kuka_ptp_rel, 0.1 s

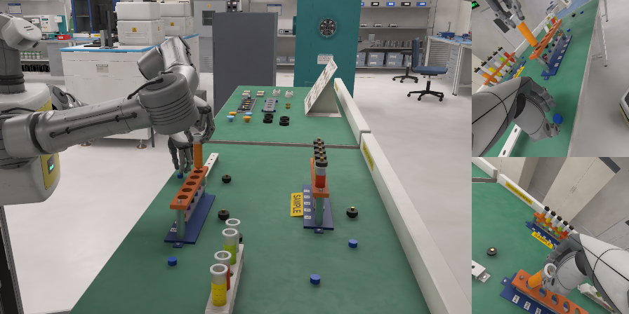R joints 96 45 -60 110 -109 110 -82, 536 -53 209, 0 0 -100, 94 -34 0, 19, tips 15 32 134, 26 67 135, 6 67 136, -11 47 60. L joints 36 59 -29 137 75 -75 7, 499 170 36, 0 0 -100, -43 90 0, 32, tips 15 -27 134, 26 -75 135, 7 -74 135, -11 -43 71. Torso joints 573. Base. Camera 397 -1249 567, 19 92 -33, 98 -21 0

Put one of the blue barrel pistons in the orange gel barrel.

R: PTP_REL {A1 -0.54, A2 -0.06, A3 -0.42, A4 0.54, A5 -0.50, A6 -0.31, A7 0.52}
R: GRIP(4.0)
L: PTP_REL {A1 -0.41, A2 -0.09, A3 -0.25, A4 -0.08, A5 -0.48, A6 0.26, A7 -0.25}
L: GRIP(24.0)
L: SET_thumb({thumb_x 1.0, thumb_y -2.0, thumb_z 0.0})
L: SET_index({index_x 0.0, index_y 2.0, index_z 0.0})
L: SET_middle({middle_x 0.0, middle_y 2.0, middle_z 0.0})
